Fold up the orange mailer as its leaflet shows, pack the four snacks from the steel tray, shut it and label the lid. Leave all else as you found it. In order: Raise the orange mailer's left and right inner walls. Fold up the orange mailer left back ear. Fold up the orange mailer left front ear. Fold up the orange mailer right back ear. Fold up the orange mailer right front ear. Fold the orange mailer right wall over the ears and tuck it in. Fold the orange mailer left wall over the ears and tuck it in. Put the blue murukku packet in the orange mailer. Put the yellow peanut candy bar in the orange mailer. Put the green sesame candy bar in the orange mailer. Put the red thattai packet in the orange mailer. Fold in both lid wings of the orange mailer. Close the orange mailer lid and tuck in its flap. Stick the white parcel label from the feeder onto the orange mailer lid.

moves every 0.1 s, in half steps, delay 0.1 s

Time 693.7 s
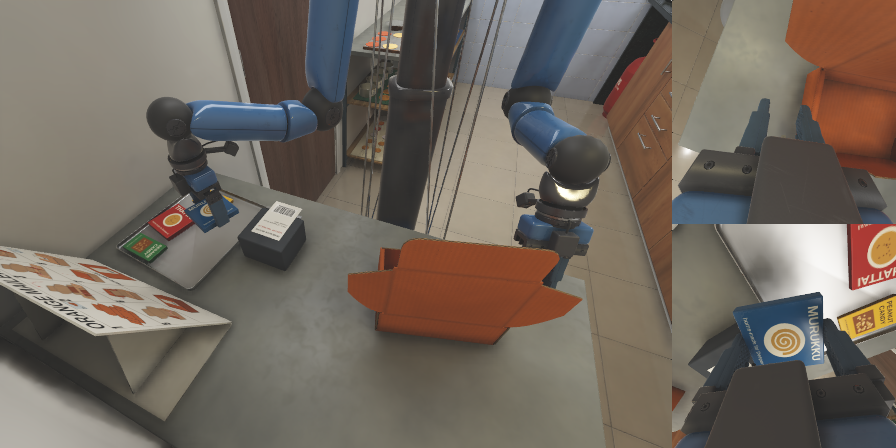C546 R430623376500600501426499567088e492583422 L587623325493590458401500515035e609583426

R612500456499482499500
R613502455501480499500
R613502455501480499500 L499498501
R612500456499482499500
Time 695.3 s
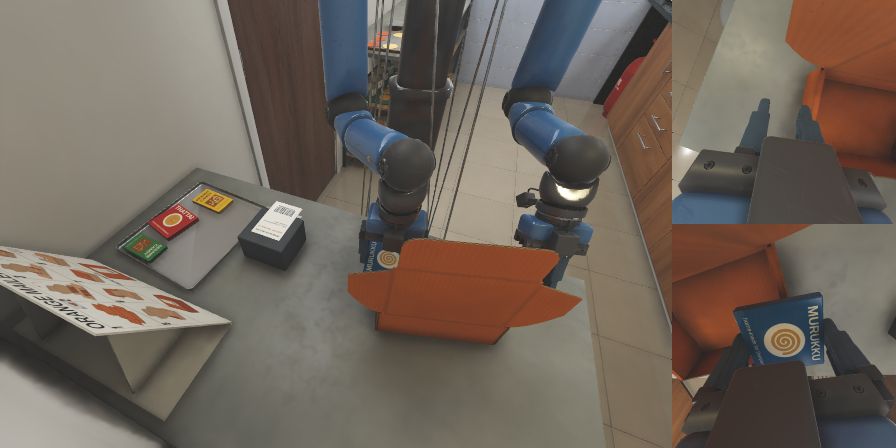C546 R528623339500600500402500521088e505582413 L587623325493590458401500515035e609583426

R606512467500486500500
R590522472499488499500
R554516486
R518506496
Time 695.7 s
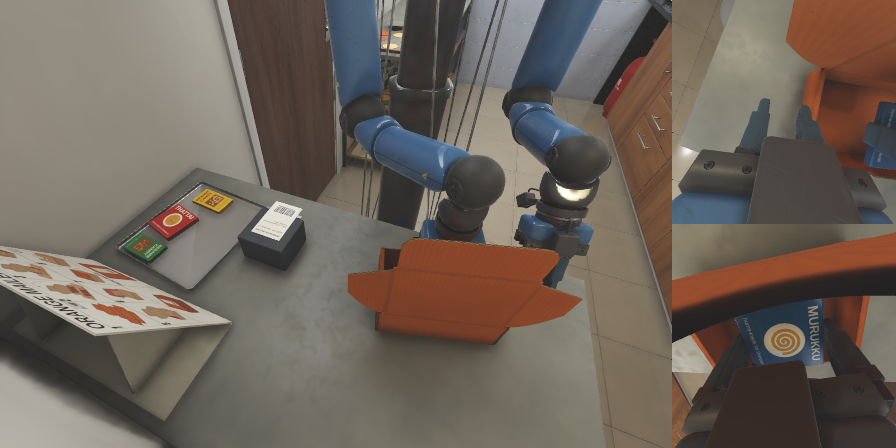C546 R547626333499600500401499513088e512579404 L587623324493590458401500515035e609583426

hold
hold
hold
hold
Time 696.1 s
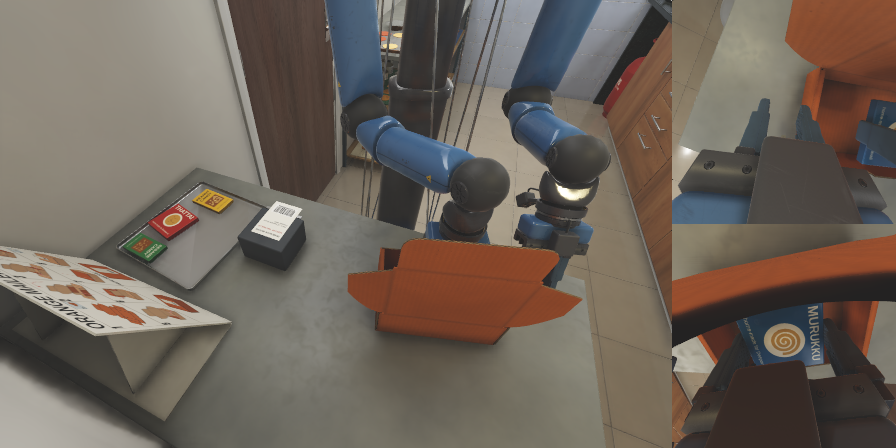C546 R547626333500600500401500513088e512579404 L586623325493590458401500515035e609583426

R501538499
R501576499
R500590500
R499586499
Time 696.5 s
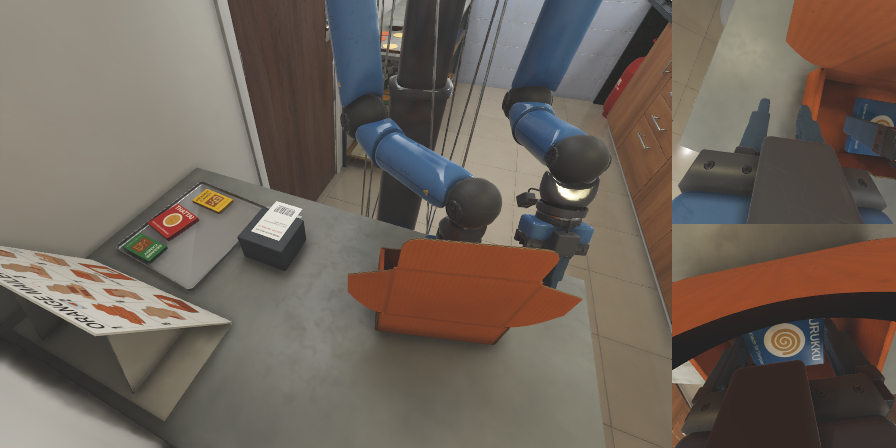C546 R547640333500600500401500513088e512579404 L587623325493590458401500515035e609583426

R500560500
R500530500
R500512500
R500506500500500500506
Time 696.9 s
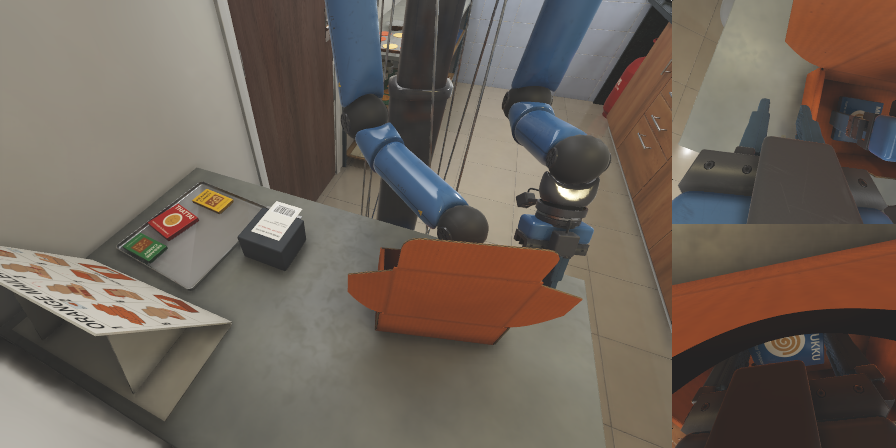C546 R547649333500600500401500513088e512579404 L587623325493590458401500515035e609583426

hold
R500500500
L500500500
hold
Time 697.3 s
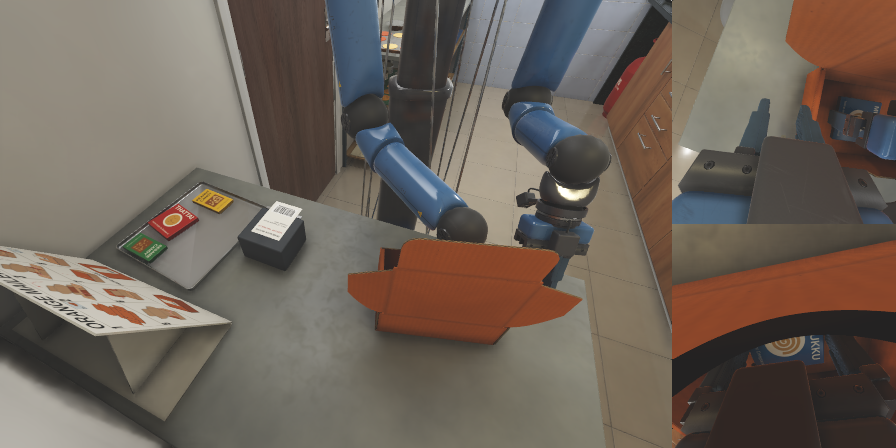C546 R547649333500600500401500513094e513579404 L587623325493590458401500515035e609583426

hold
R500450500
R497398503
R482386507
R460400514
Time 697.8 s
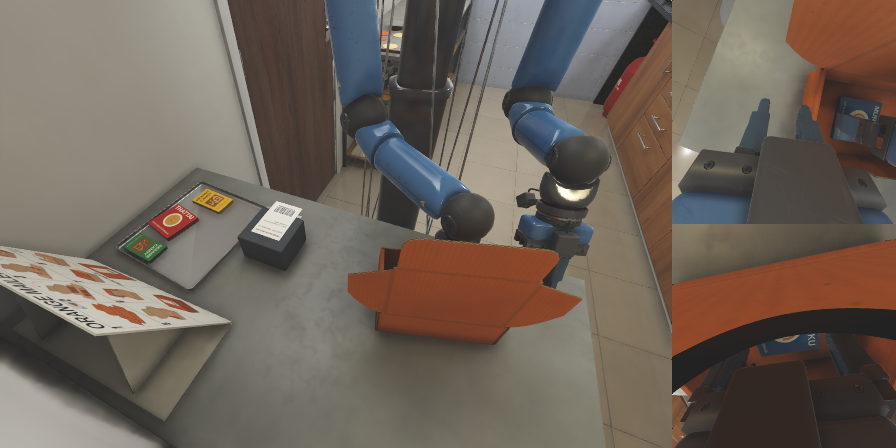C546 R546635333500600500401500513094e511580405 L587623325493590458401500515035e609583426

R428432524
R400466533
R387488537
R384498537
